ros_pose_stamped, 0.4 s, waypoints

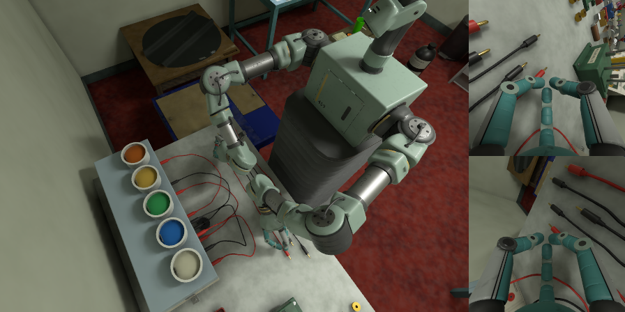R 431 -209 854, 0 -76 -65, 0 65 -76, 9, tips 0 -14 145, 10 6 144, -10 6 144. L 432 262 846, 0 76 -65, 0 65 76, 9, tips 0 13 145, 11 -6 144, -10 -6 144. Base. Camera 678 296 1788, -26 -40 -88, -86 51 2
right_pose: {position: {x: 0.4314, y: -0.2095, z: 0.8539}, orientation: {x: -0.002, y: 0.907, z: -0.420, w: 0.002}}
right_gripper: {position: 0.0092}
right_thumb: {thumb_x: 0.0000, thumb_y: -0.0142, thumb_z: 0.1453}
right_index: {index_x: 0.0101, index_y: 0.0060, index_z: 0.1444}
right_middle: {middle_x: -0.0103, middle_y: 0.0061, middle_z: 0.1442}
left_pose: {position: {x: 0.4321, y: 0.2616, z: 0.8463}, orientation: {x: 0.001, y: 0.908, z: 0.420, w: 0.001}}
left_gripper: {position: 0.0088}
left_thumb: {thumb_x: 0.0000, thumb_y: 0.0131, thumb_z: 0.1448}
left_index: {index_x: 0.0107, index_y: -0.0062, index_z: 0.1440}
left_middle: {middle_x: -0.0101, middle_y: -0.0059, middle_z: 0.1441}
base: {forward: 0.0000, left: 0.0000, turn_left: 0.000}

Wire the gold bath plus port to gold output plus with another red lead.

right_pose: {position: {x: 0.4264, y: -0.2082, z: 0.8257}, orientation: {x: -0.002, y: 0.904, z: -0.427, w: 0.001}}
right_gripper: {position: 0.0164}
right_thumb: {thumb_x: 0.0000, thumb_y: -0.0164, thumb_z: 0.1465}
right_index: {index_x: 0.0143, index_y: 0.0081, index_z: 0.1466}
right_middle: {middle_x: -0.0135, middle_y: 0.0082, middle_z: 0.1464}
left_pose: {position: {x: 0.4292, y: 0.2603, z: 0.8194}, orientation: {x: 0.001, y: 0.904, z: 0.427, w: -0.001}}
left_gripper: {position: 0.0089}
left_thumb: {thumb_x: 0.0000, thumb_y: 0.0138, thumb_z: 0.1452}
left_index: {index_x: 0.0118, index_y: -0.0068, index_z: 0.1450}
left_middle: {middle_x: -0.0111, middle_y: -0.0061, middle_z: 0.1449}
base: {forward: -0.0001, left: 0.0000, turn_left: 0.000}
